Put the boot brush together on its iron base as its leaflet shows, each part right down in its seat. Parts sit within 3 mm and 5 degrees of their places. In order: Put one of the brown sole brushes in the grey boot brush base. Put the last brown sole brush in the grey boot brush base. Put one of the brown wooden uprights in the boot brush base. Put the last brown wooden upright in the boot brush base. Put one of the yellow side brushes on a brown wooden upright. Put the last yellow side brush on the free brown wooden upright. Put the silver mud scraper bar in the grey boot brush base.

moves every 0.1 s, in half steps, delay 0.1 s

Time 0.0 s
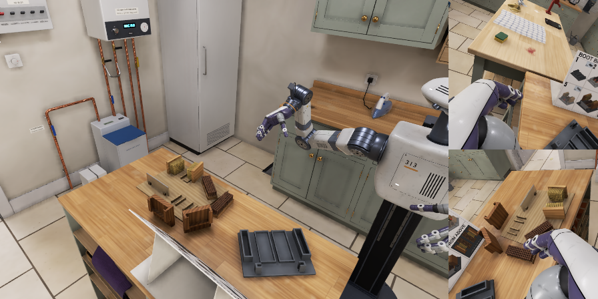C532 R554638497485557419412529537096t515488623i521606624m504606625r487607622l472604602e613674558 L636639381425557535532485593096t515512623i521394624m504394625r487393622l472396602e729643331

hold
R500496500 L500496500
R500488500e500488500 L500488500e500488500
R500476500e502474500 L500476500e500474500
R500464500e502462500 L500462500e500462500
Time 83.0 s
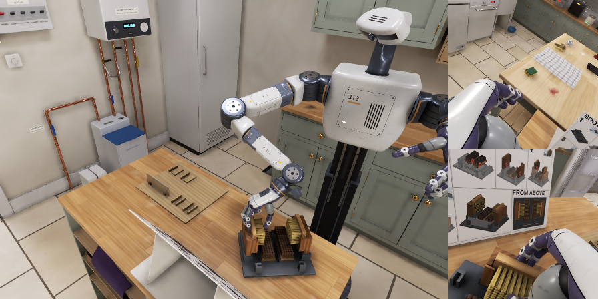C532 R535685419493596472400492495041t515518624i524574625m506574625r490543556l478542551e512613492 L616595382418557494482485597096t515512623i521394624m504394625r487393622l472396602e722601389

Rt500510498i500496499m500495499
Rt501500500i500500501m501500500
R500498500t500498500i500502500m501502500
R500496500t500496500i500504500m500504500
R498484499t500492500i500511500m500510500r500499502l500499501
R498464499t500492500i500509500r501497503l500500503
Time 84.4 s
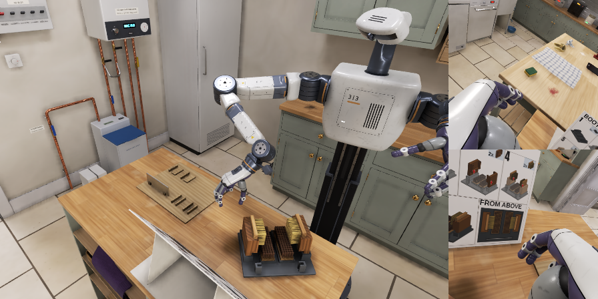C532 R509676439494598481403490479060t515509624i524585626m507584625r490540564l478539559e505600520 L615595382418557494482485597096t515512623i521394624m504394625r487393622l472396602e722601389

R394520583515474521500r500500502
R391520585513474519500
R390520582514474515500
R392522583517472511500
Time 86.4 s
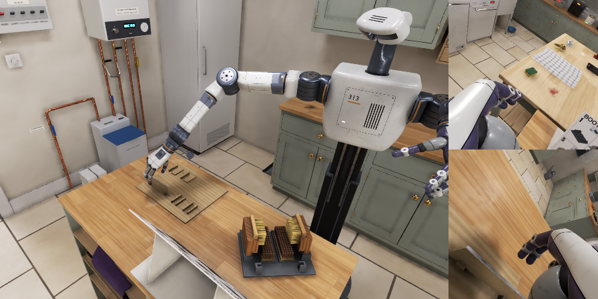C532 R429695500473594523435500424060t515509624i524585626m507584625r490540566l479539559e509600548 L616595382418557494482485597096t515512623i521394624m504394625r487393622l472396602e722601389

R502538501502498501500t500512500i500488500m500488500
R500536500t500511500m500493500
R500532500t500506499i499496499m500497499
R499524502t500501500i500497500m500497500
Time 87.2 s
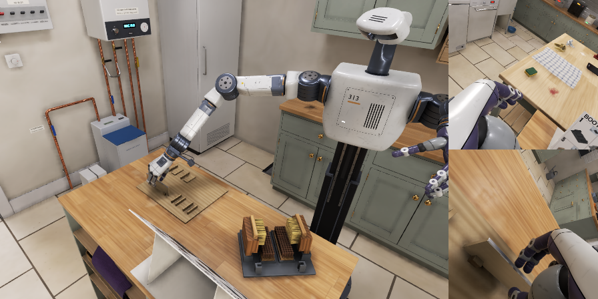C532 R429705501472593523436500423019t516531623i523565624m506566624r490540565l479539558e508604542 L616595382418557494482485597096t515512623i521394624m504394625r487393622l472396602e722601389

Rt499493502l500500501
Rt500502501i500496501m500496501
Rt500505500i500493500
Rt500506500i500492500m500494500
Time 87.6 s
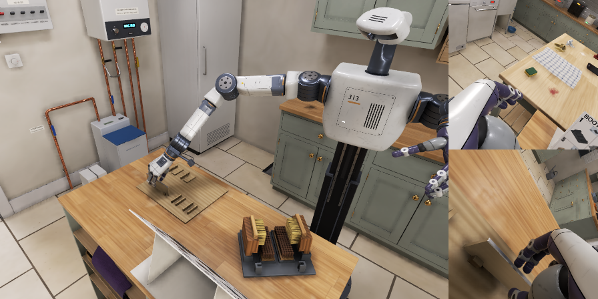C532 R429705501472593523436500423024t515527625i524567626m506567626r490540566l479539559e508604542 L616595382418557494482485597096t515512623i521394624m504394625r487393622l472396602e722601389

Rt500506499i500492499m500494499
Rt500505500i500493500m500494500
Rt500504500i500493500m500494500
Rt500503500i500494500m500495500
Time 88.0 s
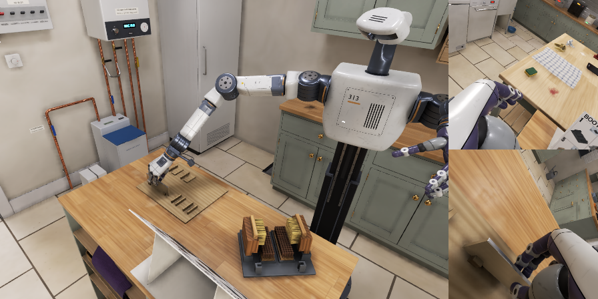C532 R429705501472593523436500423009t515534624i524557626m506559626r490540566l478539559e508604542 L616595382418557494482485597096t515512623i521394624m504394625r487393622l472396602e722601389

Rt500504500i500494499m500494500
Rt500505500i500497499m500494500
Rt500501500i499497499m500499500
Rt501512496i497492497m499496497r500500498l500500499
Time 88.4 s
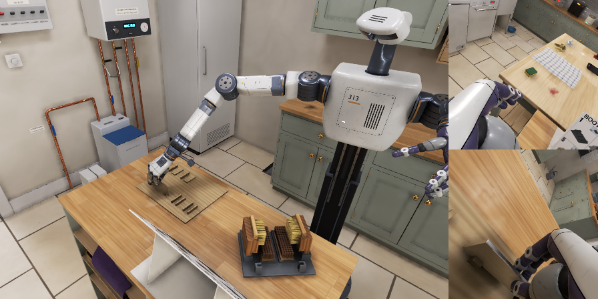C532 R429705500472593523436500423002t515536625i525554626m506554626r490540566l478539559e508604542 L616595382418557494482485597096t515512623i521394624m504394625r487393622l472396602e722601389

Rt502523490i496487495m499491494r500500497l501500497
Rt504530485i495483492m499487492
Ri496483492r500500497
R500486500t504528486i497481492m499486492r500500497l501500498
R500460500l501500498
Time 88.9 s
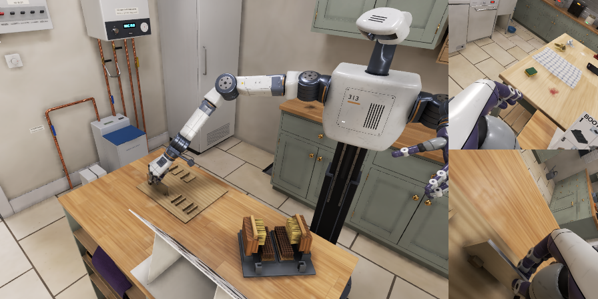C532 R429705501472593523436500423000t515539624i518553625m507553625r490540563l479539557e508604542 L616595382418557494482485597096t515512623i521394624m504394625r487393622l472396602e722601389

R506426495t503528487m499487493r500500497l500500498
R519396487t502529486r500500497l500500498
R541394468500498500500
R566406445500494500500t500529486m504490495r500501497l500501498
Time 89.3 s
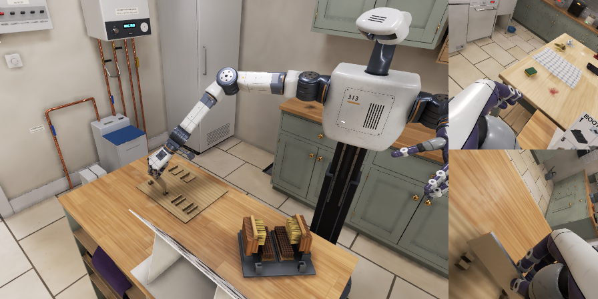C532 R430693500472593523436500423000t517538624i522553626m502551624r490540560l479539554e509599550 L615595382418557494482485597096t515512623i521394624m504394625r487393622l472396602e722601389

R589434426501490498500
R600458415499486498500
R605476412499482498500t498529486r499501499l500501499
R605482412501480498500
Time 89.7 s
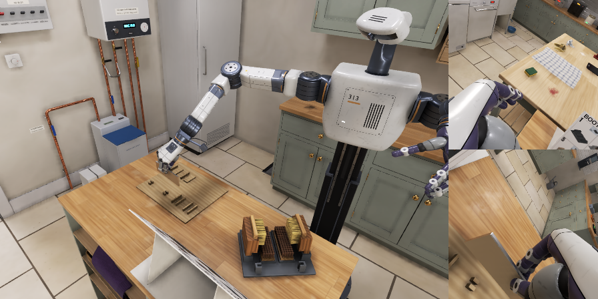C532 R446678486471593521441500419000t518538624i522552626m509551625r490541557l479540552e513596559 L616595382418557494482485597096t515512623i521394624m504394625r487393622l472396602e722601389

R608482411501478498500
R608482411499478498500i497483492r500501499l500501499
R608482411499480498500
R607482413501480498500e482496455 Le501500498
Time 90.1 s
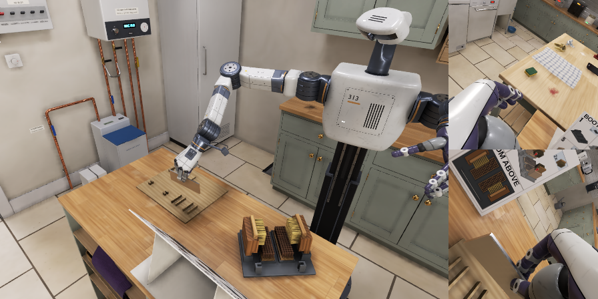C532 R468675469469594517453500412000t517538624i523552626m509552625r490542557l478541551e511596556 L616595382418557494482485597096t515512623i521394624m504394625r487393622l472396602e722601389

R605480412501478498500e479492444
R603478412498478499500t498529486i496485493m496488493r500501500
R607482413499478498500
R609482413501478498500
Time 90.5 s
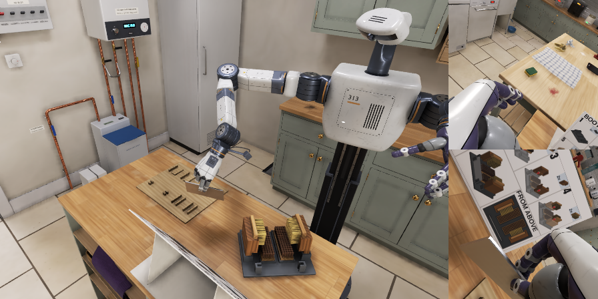C532 R489671451468594512467500406000t517538624i524552626m508552625r490542556l478542551e508595545 L616595382418557494482485597096t515512623i521394624m504394625r487393622l472396602e722601389

R607482415501480498500i494488495
R607482413501478498500e489496405
R605482412501478498500e495494398
R605480414501478498500i496483492e500490396
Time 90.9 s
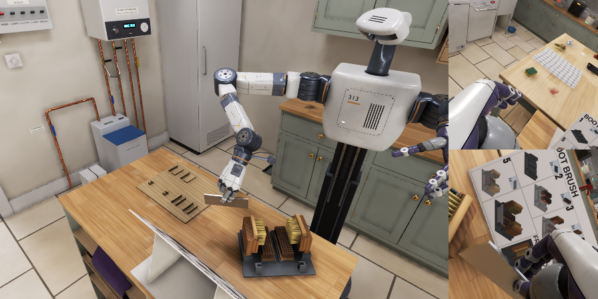C532 R511668433467594507481501402000t513539624i523552626m504553625r490543556l478542551e504595528 L616595382418557494482485597096t515512623i521394624m504394625r487393622l472396602e722601389

R607482415499480498500e508492390
R607480413499480498500
R608486411499480498500i494487495m501486492
R605500412500482500500t503529486i494489495
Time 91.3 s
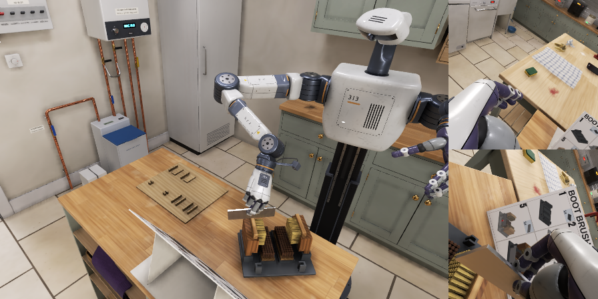C532 R532665415468595502496501400000t513538624i527550625m504554626r490543556l478542551e506594506 L616595382418557494482485597096t515512623i521394624m504394625r487393622l472396602e722601389

R596530424500486500500e541520389
R580568436500490500500i496485493e542540406
R552598459e536556436
R525610480498496499500t504529486i494488494m497485491e527566464
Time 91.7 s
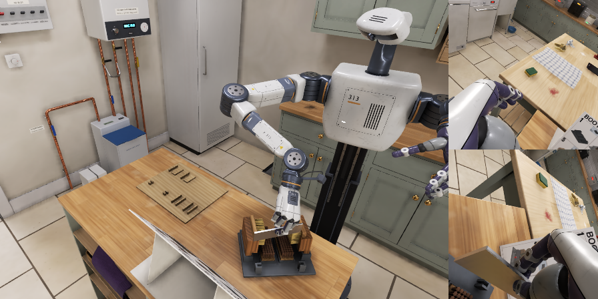C532 R553674398468595500506502400000t513538624i527549625m508554626r490543556l478542551e515602481 L616595382418557494482485597096t515512623i521394624m504394625r487393622l472396602e722601389

R506598495498498499500i493491496m497484491e520558483
R499576502e512546495
R499544502t507528487i497487494e507526498
R499520502i497484493
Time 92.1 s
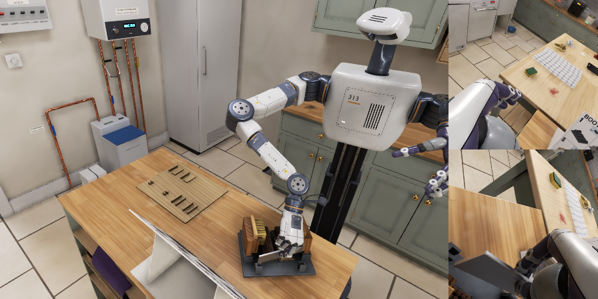C532 R555690396468595499507501400000t511539623i522551626m506554626r490543556l478542551e518610478 L615595382418557494482485597096t515512623i521394624m504394625r487393622l472396602e722601389

hold
R499498502
Rt507529486i493488494
hold
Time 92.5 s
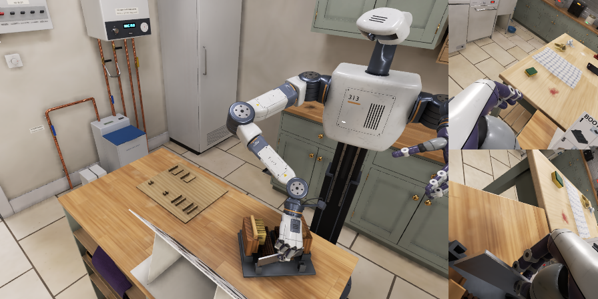C532 R555693396468595499508501400000t512538624i527549625m505554625r490543556l478542551e518611478 L616595382418557494482485597096t515512623i521394624m504394625r487393622l472396602e722601389

hold
R502496501494508500500t509529486i495486493
R504492501485518500500
R503492503477524499500
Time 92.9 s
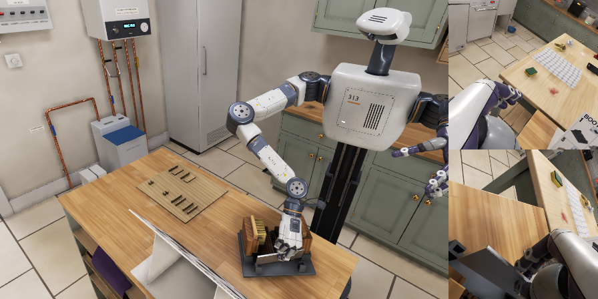C532 R555693396468595497504498400000t512539624i527550625m505554625r490543556l478542551e518613479 L616595382418557494482485597096t515512623i521394624m504394625r487393622l472396602e722601389

R504492501475526499500
R506500502484520499500
R506506500
R504508499498502501500
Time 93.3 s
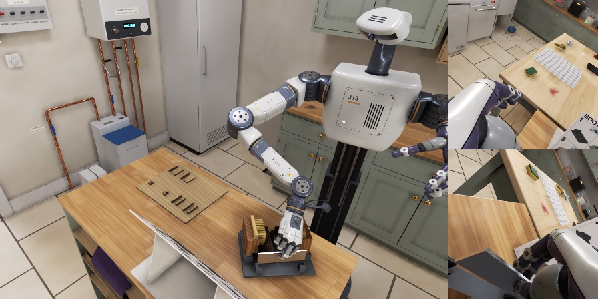C532 R555692396468594489489485402000t513538624i527549625m505554625r490543556l478542551e519618481 L616595382418557494482485597096t515512623i521394624m504394625r487393622l472396602e722601389

Rt510530486i492486493
R500498500
hold
hold
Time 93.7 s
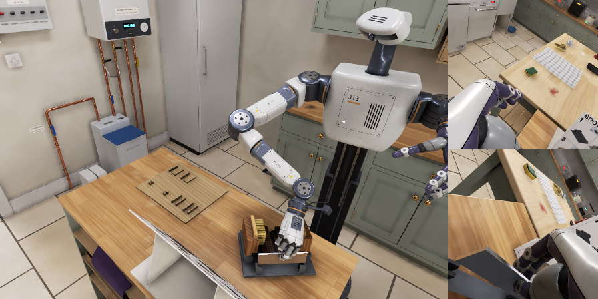C532 R556693396467594489489484402000t513538624i526550625m505554625r490543556l478542551e520619480 L616595382418557494482485597096t515512623i521394624m504394625r487393622l472396602e722601389

Rt510530486i493484493
hold
R500500500502496501500
R502502501502492499500t511530485i492483491
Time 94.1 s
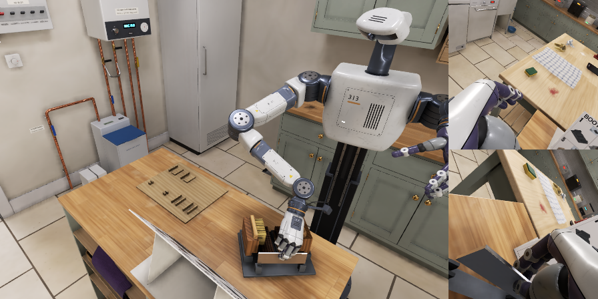C532 R556693396467594489489484402000t513538624i526550626m505554625r490543556l478542551e520619480 L616595382418557494482485597096t515512623i521394624m504394625r487393622l472396602e722601389

R502504501504490499500
R502504501504492499500
R502504501
R502506501500498500500
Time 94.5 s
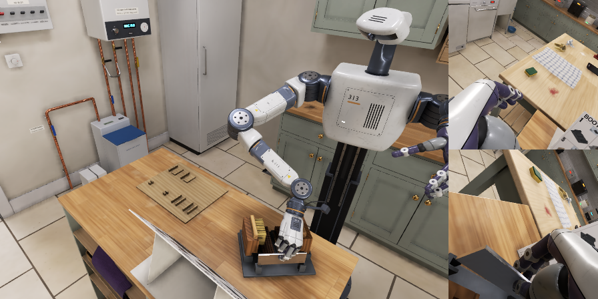C532 R556694396468594489494487401000t513538624i526550625m505553625r490543556l478542551e519619481 L616595382418557494482485597096t515512623i521394624m504394625r487393622l472396602e722601389

R500506500
R496506499
R498506499499500502500
R502508501499500504500
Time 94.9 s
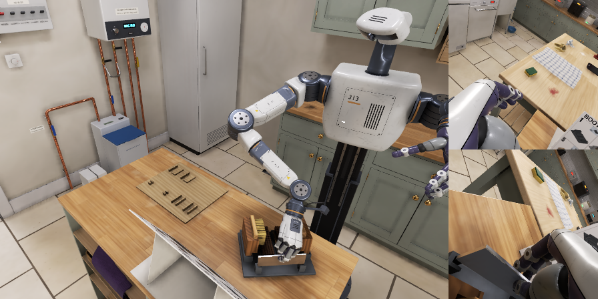C532 R555696396468594489495487401000t513538624i526550625m505553625r490543556l478542551e519620481 L616595382418557494482485597096t515512623i521394624m504394625r487393622l472396602e722601389

R504510501500500506500
R504510501500500506500t512530485i493482491m500485491e507502490
R504510501
R502508501499500502500
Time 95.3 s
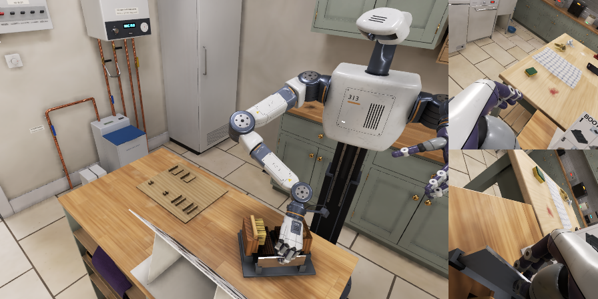C532 R556698396465593489496487401000t513538624i525550625m505554625r490543556l478542551e521621480 L616595382418557494482485597096t515512623i521394624m504394625r487393622l472396602e722601389

R502510501
R500508500
R500508500
R500508500
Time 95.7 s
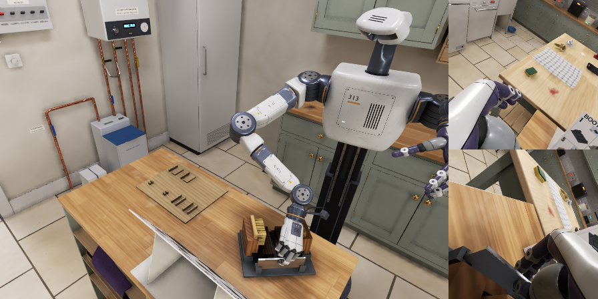C532 R556700396465593489496487401000t513538624i523550625m505553625r490543556l478542551e521622479 L616595382418557494482485597096t515512623i521394624m504394625r487393622l472396602e722601389

R500510500
R500510500
R500510500
R500510500
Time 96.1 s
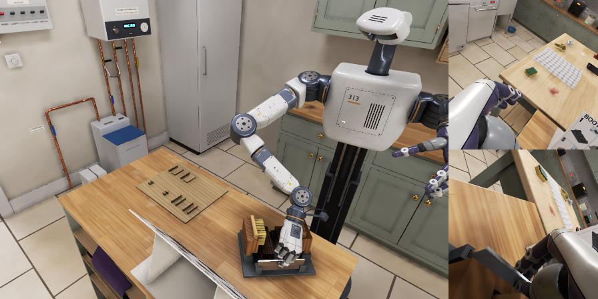C532 R556703396465593489496487401000t513538624i523550625m505553625r490543556l478542551e522623479 L616595382418557494482485597096t515512623i521394624m504394625r487393622l472396602e722601389

R500510500
R500510500
R500512500t513531485i496483492
R500516500
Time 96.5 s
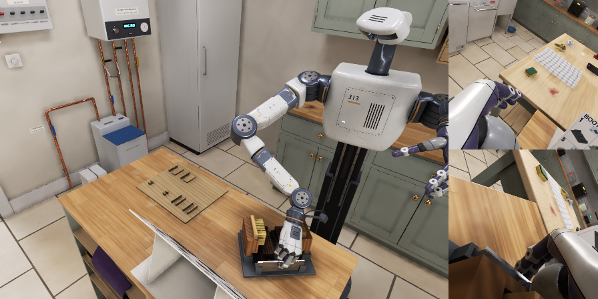C532 R556704396464593489496486401000t513538624i523550625m505553625r490543556l478542551e522624479 L616595382418557494482485597096t515512623i521394624m504394625r487393622l472396602e722601389

R500500500
hold
R499500498
hold
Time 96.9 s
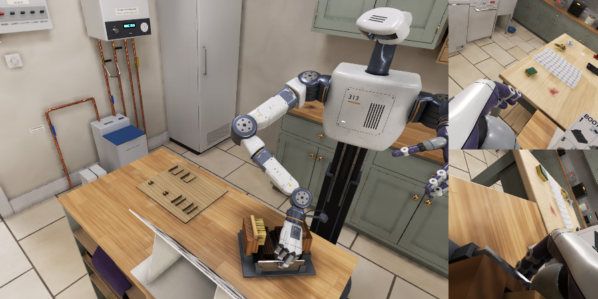C532 R556704396464593489496487401000t514538624i522550625m505553625r490543556l478542551e522624479 L616595382418557494482485597096t515512623i521394624m504394625r487393622l472396602e722601389

hold
hold
Rt509521492i498489496m500490495
Rt502505499i500497499m500498499
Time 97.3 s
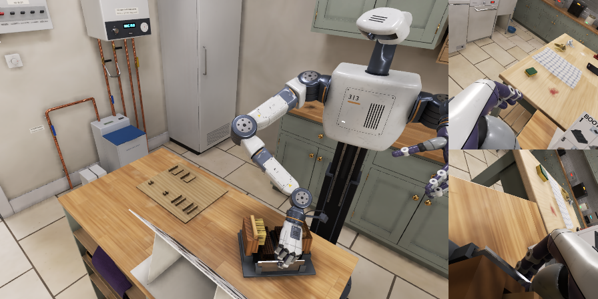C532 R556704396464593489496487401000t514538624i522550626m504553625r490543556l478542551e522624479 L616595382418557494482485597096t515512623i521394624m504394625r487393622l472396602e722601389

R500498500t500499500i500502500m500502500
R500494500t500497500i500503500m500504500
R500478500t501495499i499507500m500507500r500500501l500500501
R499454504t502489499i500520499m501512500r500497503l500498504
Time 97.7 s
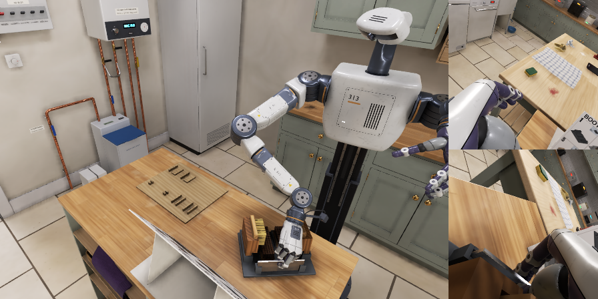C532 R556702396464593489496487401006t513533624i522552626m504557625r490543556l478542551e522624480 L616595382418557494482485597096t515512623i521394624m504394625r487393622l472396602e722601389

R501426519499500498500t502489499i501519498r500498506l500499503e472458519
R503408540497498491500t501495500i502512499r500499504l501498505e458448542
R502400565494498484500m501503500r500500503l500500503e448446570
R502400586492498477500t500502501i501499501r500500502l500500503e446450597
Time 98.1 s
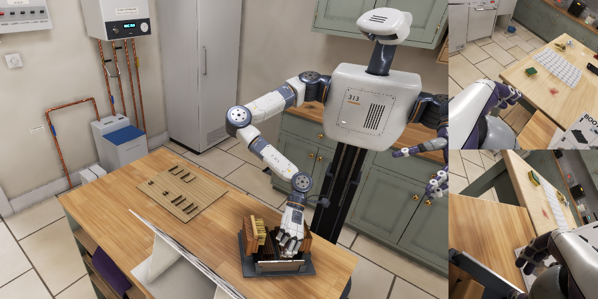C532 R557685403470594486496484401028t515525624i524569625m505567625r490541561l478540556e514614488 L616595382418557494482485597096t515512623i521394624m504394625r487393622l472396602e722601389

R503404595491496474500r500500502l500500502e450452612
R503404595489496474500r500500502e457452623
R503410588490496476500r500500502l501500501e471456619
R504422578493498481500r500500502l501500501e484462604
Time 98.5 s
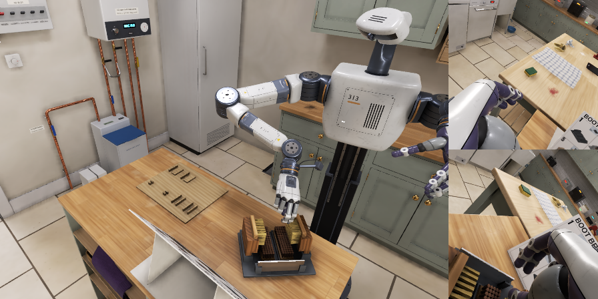C532 R558666421486597479495478403027t515526625i524568625m506568625r490541564l478540558e506605511 L616595382418557494482485597096t515512623i521394624m504394625r487393622l472396602e722601389

R505450560497498489500r500500502
R503480538500498494500
R501498517r500499501l500499501
hold
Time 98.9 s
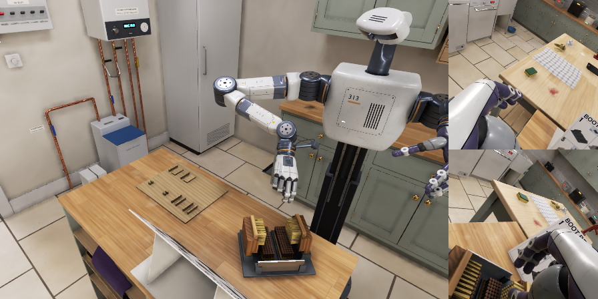C532 R559659430492597477495476403027t515526625i524568625m506568625r490541566l479540559e505602521 L616595382418557494482485597096t515512623i521394624m504394625r487393622l472396602e722601389

R500500500
hold
hold
hold
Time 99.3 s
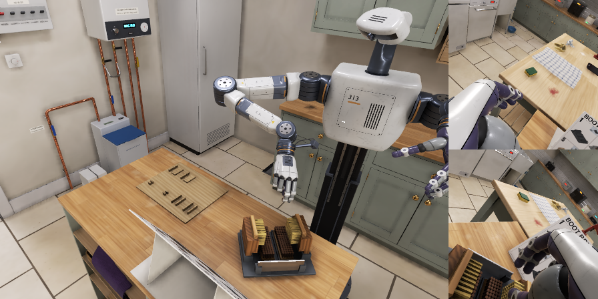C532 R559660430492597477495477403027t515526625i524568625m506568625r490540566l479539560e505602522 L616595382418557494482485597096t515512623i521394624m504394625r487393622l472396602e722601389

hold
hold
hold
hold
